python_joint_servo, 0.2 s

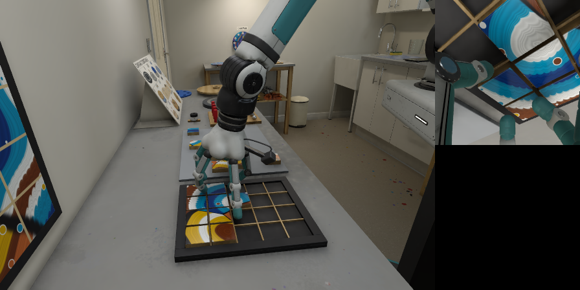R joints -26 37 106 -16 25 23, 585 227 39, 24 -1 -97, 92 31 23, 55, tips 0 -36 147, 106 -35 135, 21 29 147, -21 29 147, -106 -34 135. Torso joints 710. Camera 451 714 364, 23 -88 -41, -97 -24 -4
arm.servo_j([-0.459, 0.644, 1.858, -0.286, 0.438, 0.394])
arm.gripper.move(0.055)
arm.move_thumb(0.000, -0.036, 0.147)
arm.move_index(0.106, -0.035, 0.135)
arm.move_middle(0.021, 0.029, 0.147)
arm.move_ring(-0.021, 0.029, 0.147)
arm.move_little(-0.106, -0.034, 0.135)
torso.move(0.710)

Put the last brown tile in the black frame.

arm.servo_j([-0.436, 0.600, 1.870, -0.237, 0.484, 0.477])
arm.move_thumb(0.000, -0.035, 0.147)
arm.move_index(0.110, -0.036, 0.131)
arm.move_middle(0.021, 0.028, 0.147)
arm.move_ring(-0.021, 0.028, 0.147)
arm.move_little(-0.112, -0.036, 0.131)
